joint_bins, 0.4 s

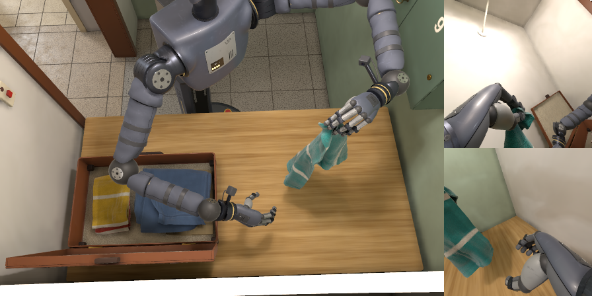R joints 30 53 -40 97 94 -37 22, 555 -176 202, -8 78 -62, 99 10 0, 60, tips 15 9 124, 21 84 125, 4 84 125, -13 84 122, -27 86 109. L joints 111 40 -113 82 28 56 91, 542 33 547, -17 -84 -52, -14 54 -83, 0, tips 16 -40 125, 22 -54 127, 7 -51 126, -12 -47 122, -27 -49 109. Torso joints 797. Base. Camera 662 -431 1402, -28 21 -94, 65 76 -2

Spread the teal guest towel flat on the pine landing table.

128 128 128 128 128 128 128 160 128 128 128 128 128 128 128 128 128 128 128 128 128 128 128 128 128 128 128 128 128 128 0 128 128 128 128 128 128 128 128 128 128 128 128 128 128 128 128 128 128 128
